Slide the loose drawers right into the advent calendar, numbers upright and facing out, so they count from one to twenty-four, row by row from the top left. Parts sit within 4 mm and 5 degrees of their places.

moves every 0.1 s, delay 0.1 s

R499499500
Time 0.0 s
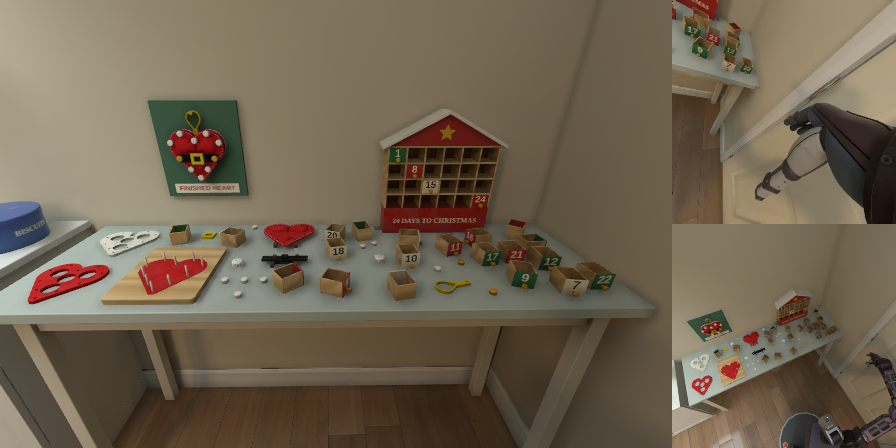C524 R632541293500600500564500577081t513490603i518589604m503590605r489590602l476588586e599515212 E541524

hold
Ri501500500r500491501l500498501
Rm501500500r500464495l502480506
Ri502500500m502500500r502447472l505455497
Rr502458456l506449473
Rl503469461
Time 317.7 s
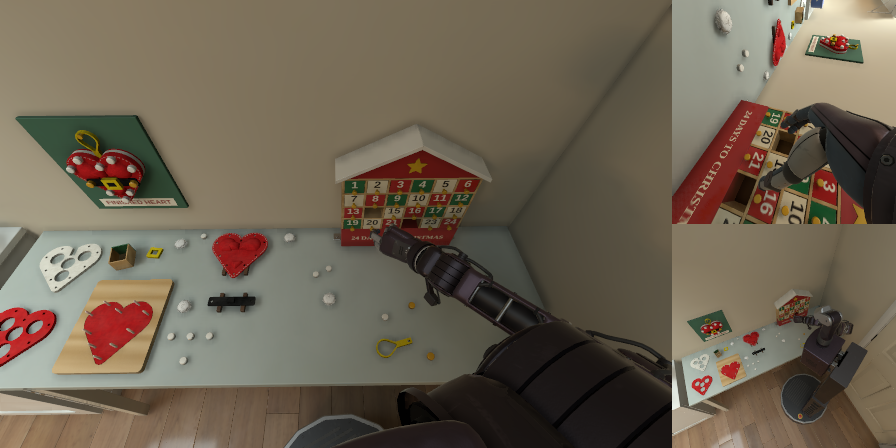C552 R537644355521558579404496529071t512498604i520581606m505581605r492534555l482533550e591602265 E474552

R553507472496529503500
R553509472494528505500
R553508473492527507500
R552508472491526509500
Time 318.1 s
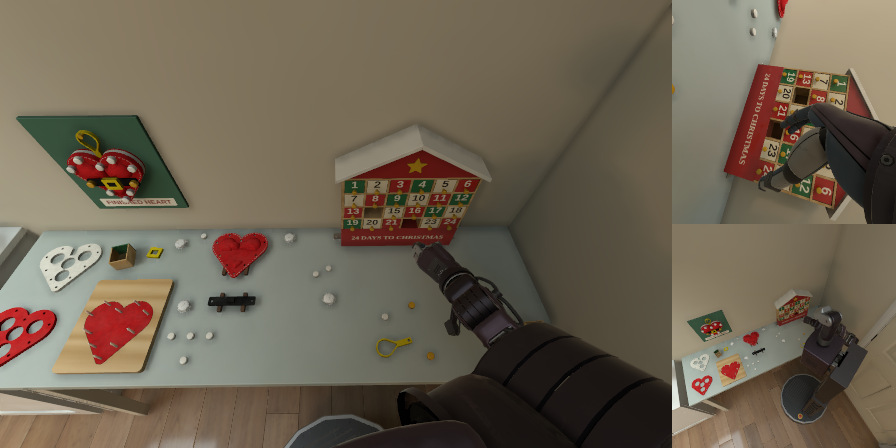C552 R561646343546563563423494563071t512498604i520581606m505581605r492534555l482533550e585607242 E474552

R553508472490526511500e498494477
R552509472490524512500e503490482
R553509473490522513500
R554509472491521514500
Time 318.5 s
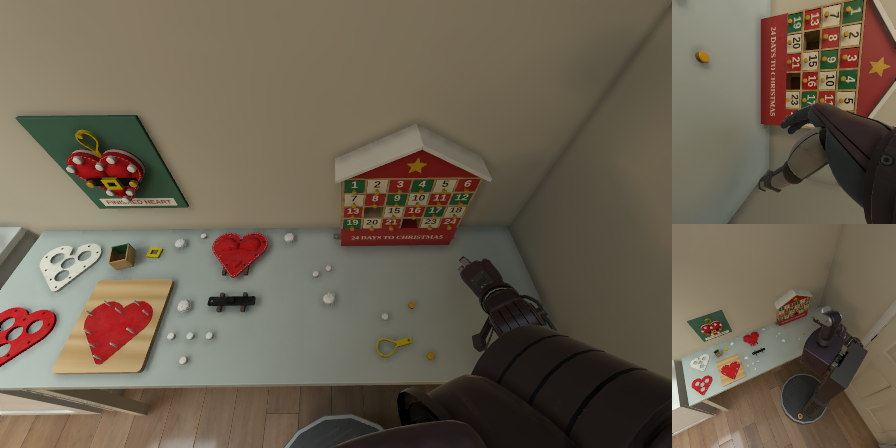C552 R583650331554577536450495586071t512498604i520581606m505581605r492534555l482533550e584604232 E474552

R554511472492521515500
R552512473494520515500
R546514477495518513500
R537515481496515511500
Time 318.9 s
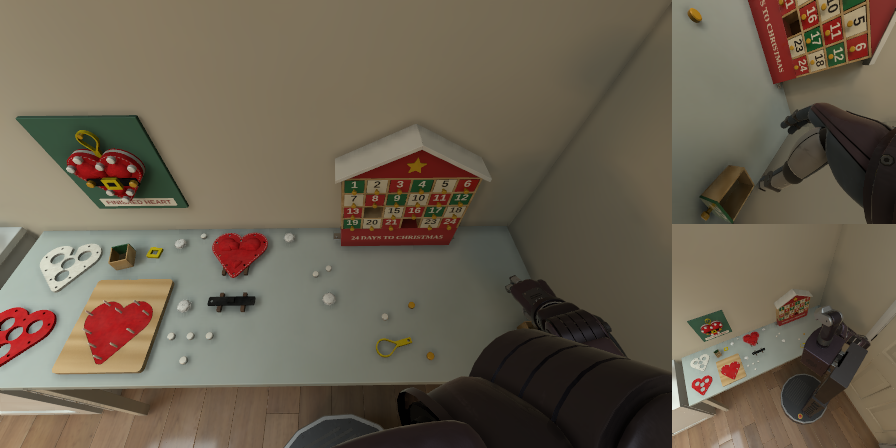C552 R605655319543590512477498597071t512498604i520581606m505581605r492534555l482533550e591595228 E474552

R524517487497509507500
R514516492
R506513496
R501509499
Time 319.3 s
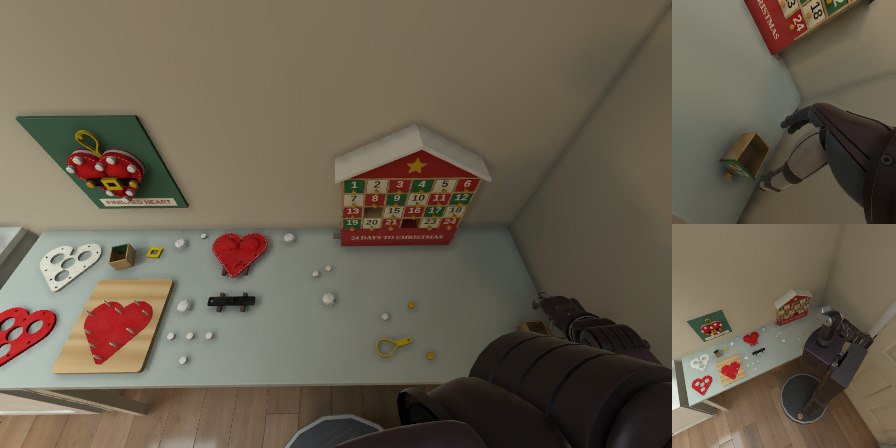C552 R616661313533594503491500600071t512498604i520581606m505581605r492534555l482533550e594591230 E474552

hold
hold
hold
hold
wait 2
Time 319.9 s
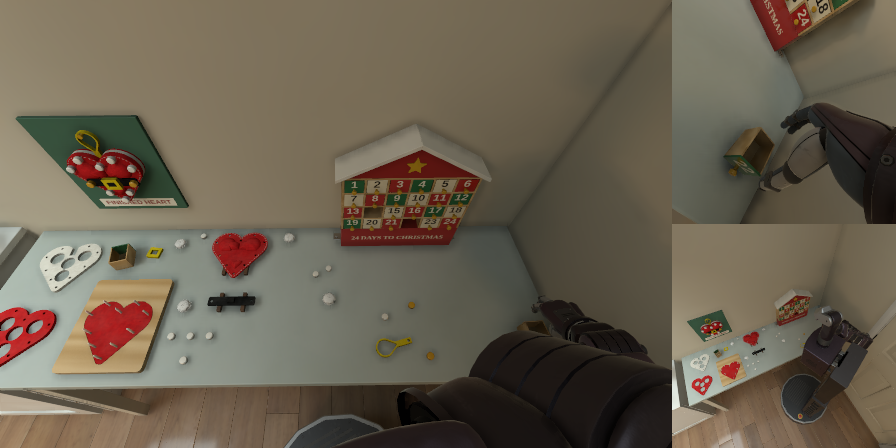C552 R617664313534594503491500600071t512498604i520581606m505581605r492534555l482533550e594591230 E474552

R499500502
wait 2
R498499500
hold
R498501500
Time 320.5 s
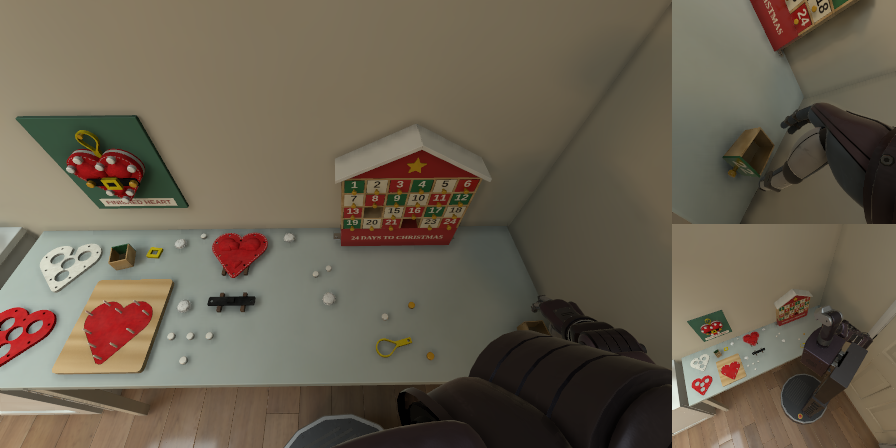C552 R617664313534594503491500600071t512498604i520581606m505581605r492534555l482533550e594591231 E474552

R498509500
R498518500
R498523500
R499522501t500504500i500497500m500496500
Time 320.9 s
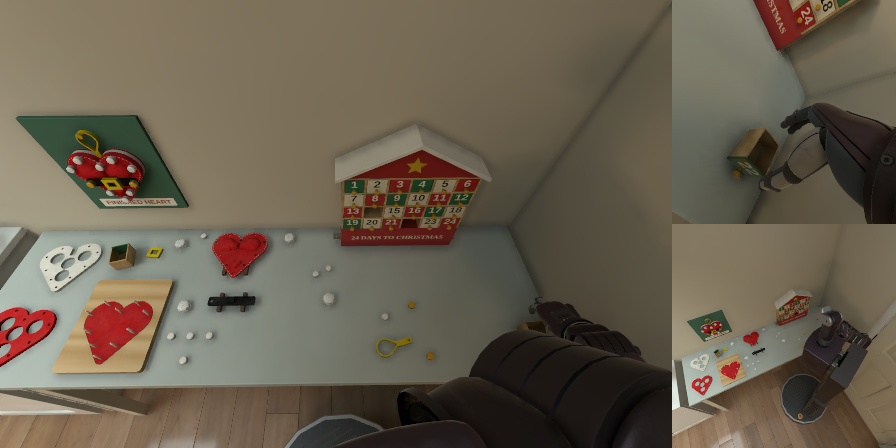C552 R617667313534594503491500600071t512498604i520581606m505581605r492534555l482533550e593593232 E474552

R499516500
R499511500501500500500i500497500
Rt500505500i499499500m500497500
Rt500501500m500499500
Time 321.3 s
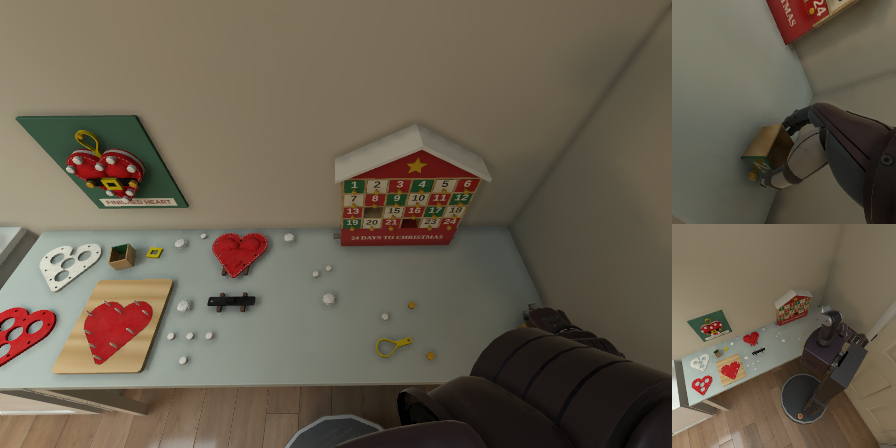C552 R617675313534594503491500600064t512501605i520578606m505577605r492534555l482533550e592597234 E474552

R498500501
Rt500504500i500491500m500495500
hold
R499499500i500498499m500495500
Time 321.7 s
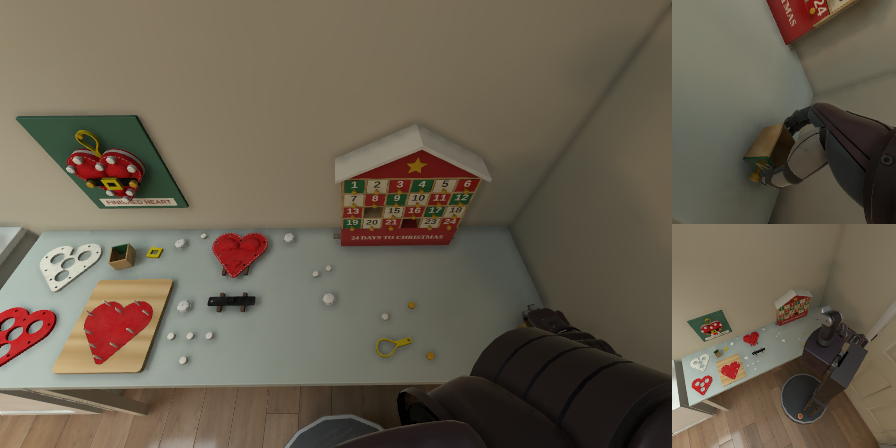C552 R617675313534594504491499600059t512504605i519575606m505575605r492534555l482533550e591597234 E474552

Rt500501500m501500500
Rt501508500i500498500m500497500r500500499
Rt501515499i500494500m500493499r500500497l500500498
Rt501518498i500492500m500491498
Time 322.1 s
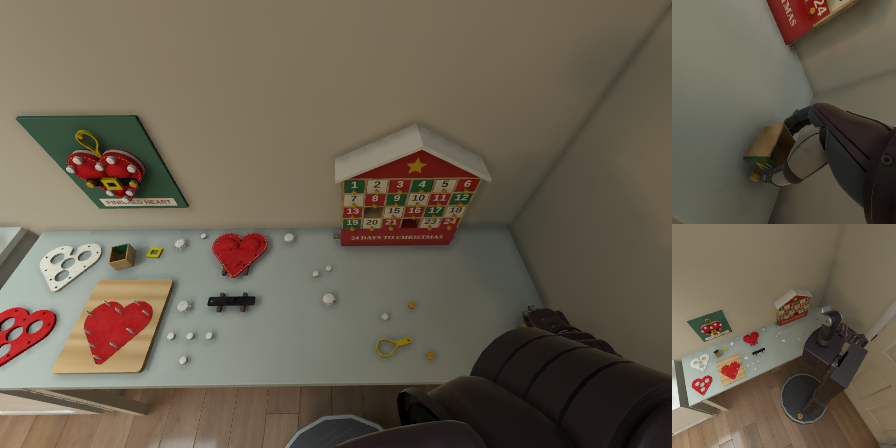C552 R617675313534594504491499600054t513506605i520572605m505572605r492534555l482533550e591597234 E474552

hold
Rt500519498i499489499m500489498r500500498l501500498
Rr500500498
Rr500500498l500500498
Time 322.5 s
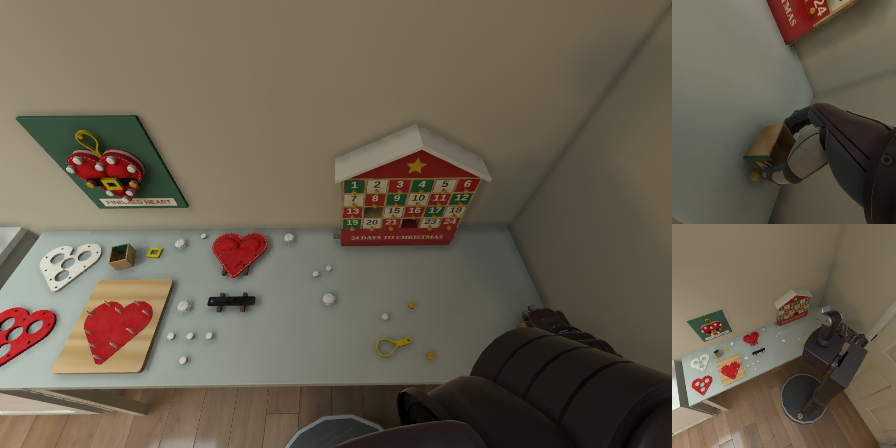C552 R617675313534594504491499600051t513508604i520572605m505572605r492534552l482533547e591597234 E474552

Rt501519498i499491500r500500498l500500498
hold
R499498500r500500498l500501498
R499489500
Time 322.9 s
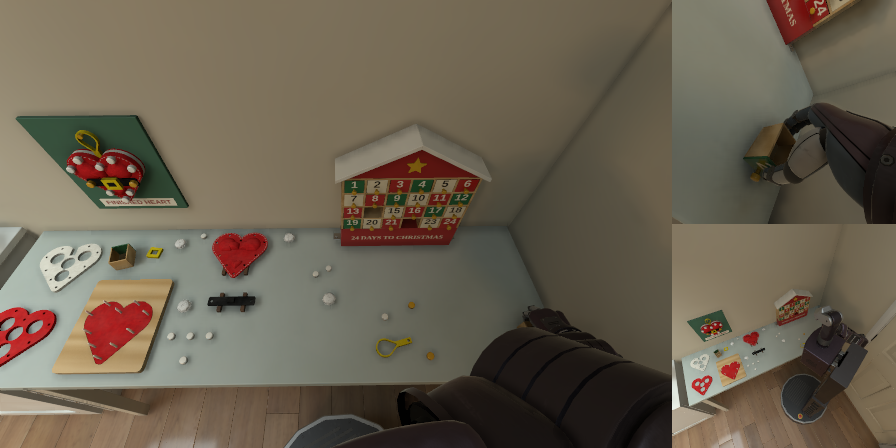C552 R617675313534594504491499600051t512508605i519571605m505571605r492534550l482533545e591597234 E474552

R499478502
R498464505500502500500r500501499l500501499
R498456510499504501500
R497456524499510503500
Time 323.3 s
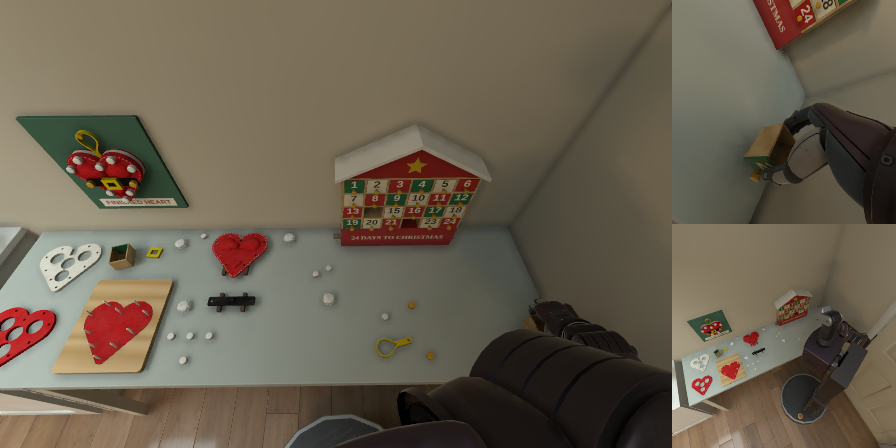C552 R617665314534594503493499600051t512508605i519571605m505571605r492534548l482535543e593594232 E474552

R493466538499515505500
R482482542499519503500r500501499
R472498536499521500500
R466515523500519496500
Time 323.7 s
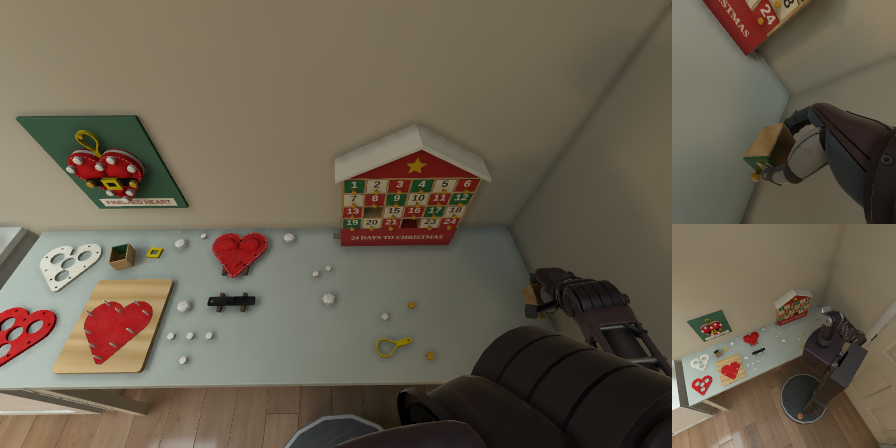C552 R612654327529596495514501599051t512508605i519571605m505571605r492535547l482535543e592598239 E474552

R465528513499515494500
R473537506499509496500
R485539503
R494534500500501499500
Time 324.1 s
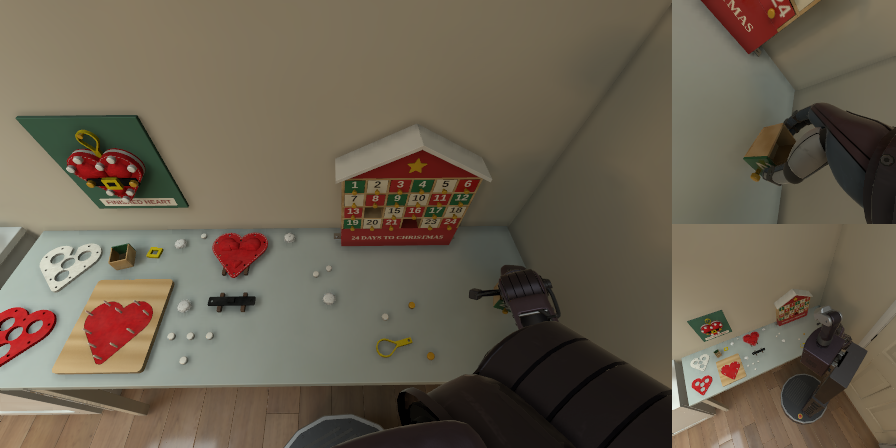C552 R601665332532594488532501595051t512508605i519571605m505571605r492536547l482535543e579613248 E474552

R498525499
R499515500
R499509500
hold
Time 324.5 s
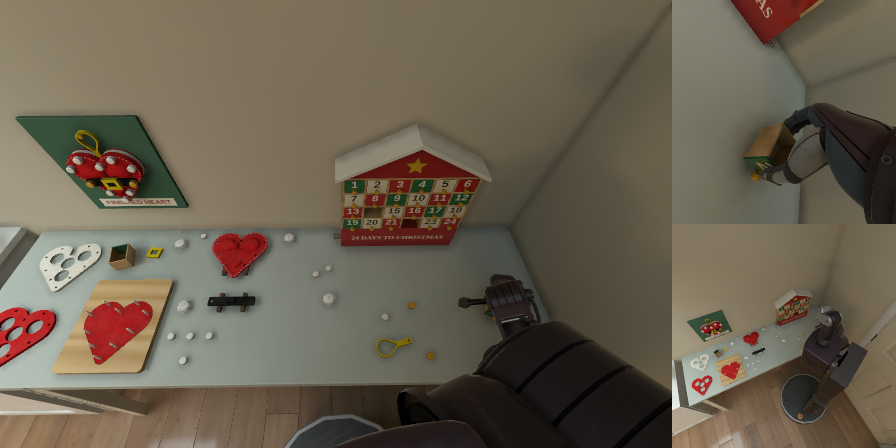C552 R600675332533594488533500594051t512508605i519571605m505571605r492536547l482535543e573616250 E474552

hold
hold
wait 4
R499500499500499500500t501510500i500495500m500495500
Rt499500500i500499500m500499500
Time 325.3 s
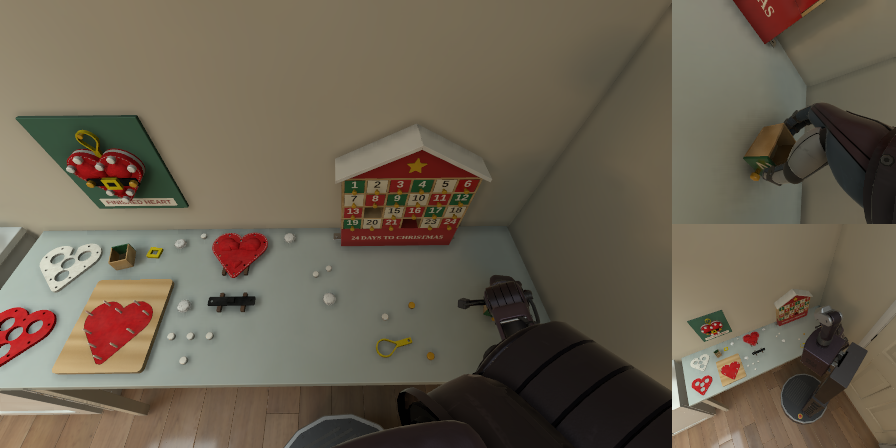C552 R600675332533594488533500595051t512508605i519571605m505571605r492536547l482535543e573617250 E474552

Rt500498500i500502500m500502500
R499500500500500501500t500496500i500504500m500504500
R499499500t500492500i500510500m500509500r500500501l500500501
R500497500i500507500r500497503l501498502
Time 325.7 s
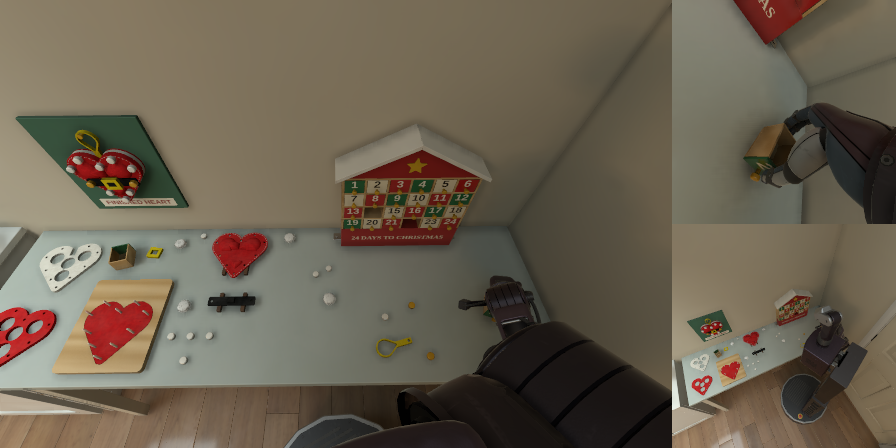C552 R600675332532594489532500595058t512504605i520574606m505574605r492536547l482535543e573616250 E474552

R499493500r500499505l500498504
R499489500t500499500m500501500r500499503l500499503
R499486500r500500502
R499486500r500500502l500501503
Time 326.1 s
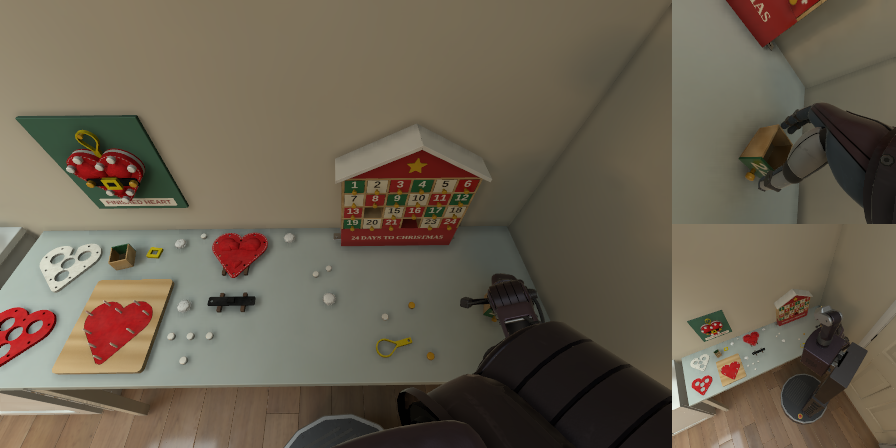C552 R600672332532594489532500595070t512498605i520580606m505581605r492534551l482533546e574616249 E474552

R499491501
Rr500500502l500500501
R499499500r500500502l500500501
Rr500500502l501499501
hold
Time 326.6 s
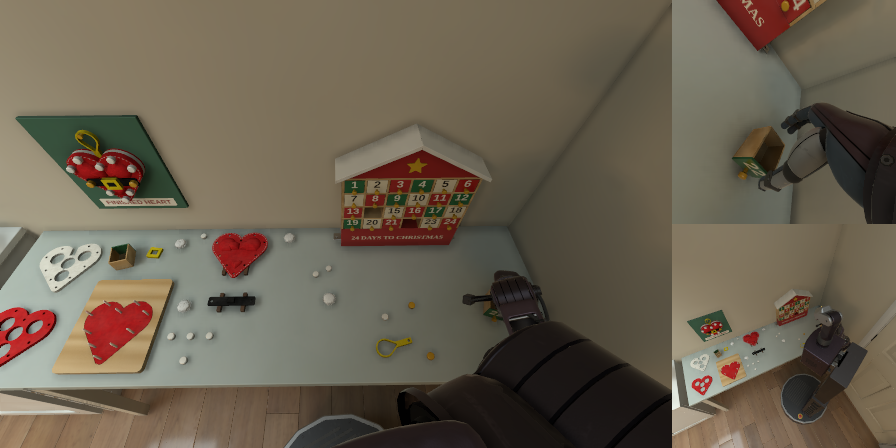C552 R600669332532594489532501595070t512498605i520580606m505581605r492534554l482534549e575615249 E474552

R498496499500499499500t500504500i500496500m500495500
R496489498500497497500
R493486496499492493500t500504500i500496500
R490489494499486489500i500499500
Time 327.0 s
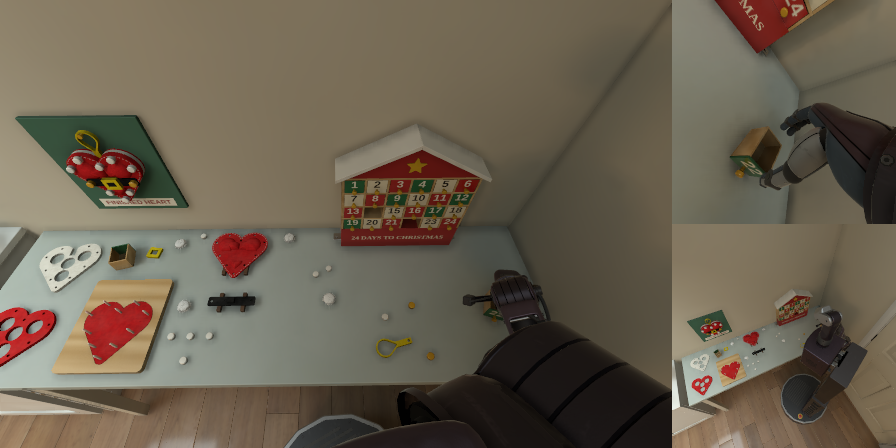C552 R599667331535593490529500596063t512501605i520577605m505576605r492534555l482533550e576615247 E474552

R487495492499480485500t500508500i500496500m500496499r500500499l500500499
R485501489500477483500t500502500i500499500m500498500r499500500l500500501
R484503488501474483500t501509500i500495500m500496500r500500499l500500499
R485504488503473484500t500497500i500502500m500502501r500500501l500500501
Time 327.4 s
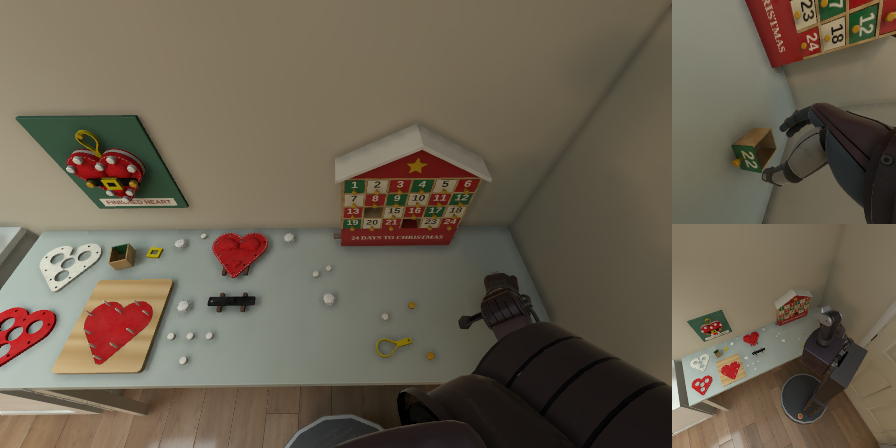C552 R595665328555584502501497600055t512506605i519574606m505573605r492534555l482533550e578612241 E474552

R488503489504472486500m500503500
R492502490504472488500m500503500
R495500492503471491500
R498498494502470495500
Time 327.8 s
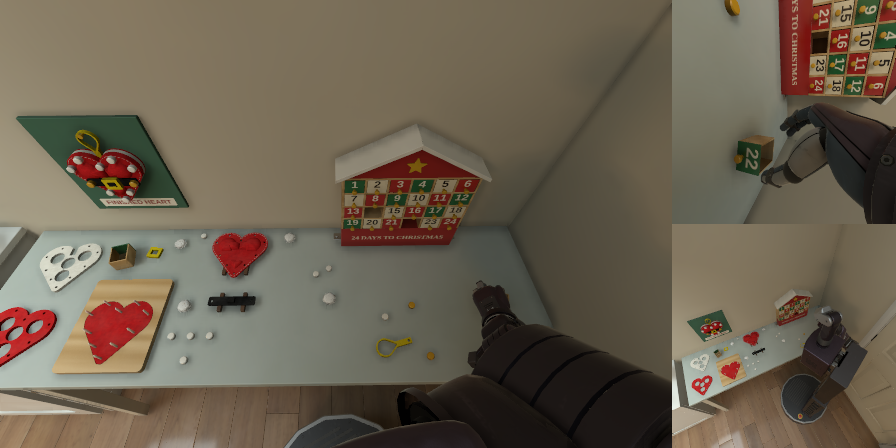C552 R592665325563572529462495593059t512504605i520576606m505576605r492534556l482533550e580607231 E474552

R502496497501469498500
R506494499498469501500
R509491502495470503500
R513488505492471505500
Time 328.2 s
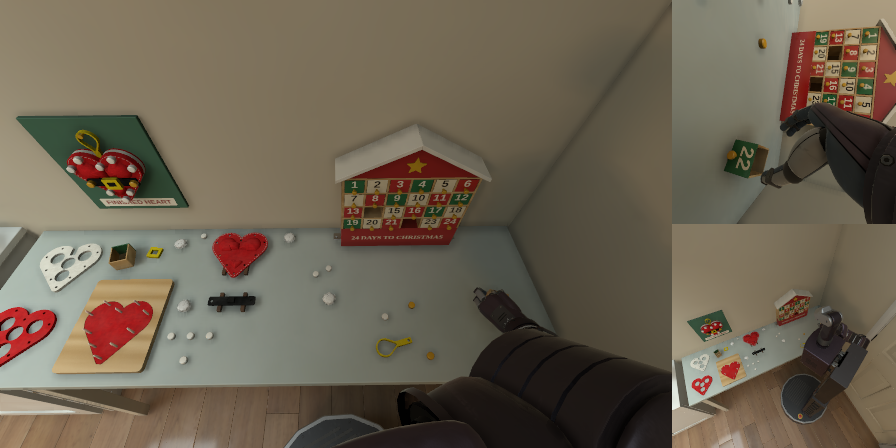C552 R592664324547571553427497569060t512503605i520576606m505576605r492534556l482533550e592595232 E474552

R514489506491473505500
R513492506490477503500
R509499505492482502500
R506506505494489501500
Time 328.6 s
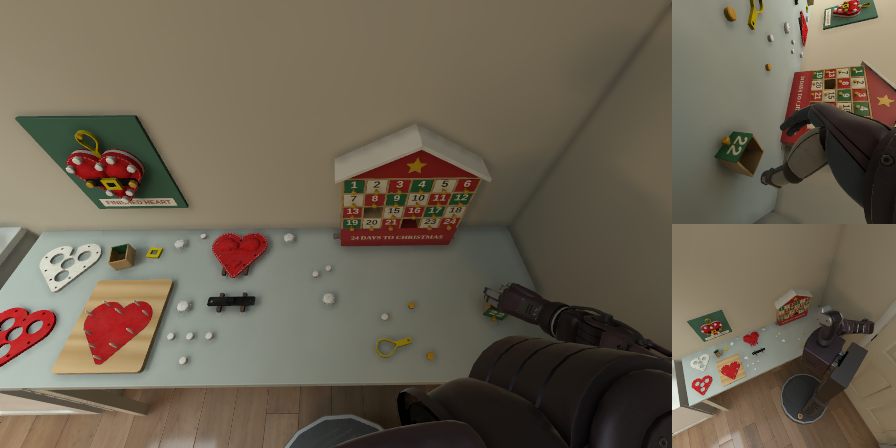C552 R597660326523579556408499539060t512503605i520576606m505576605r492534556l482533550e606578247 E474552

R504509503497494501500
R501508501499498500500
R499505500
R498503500
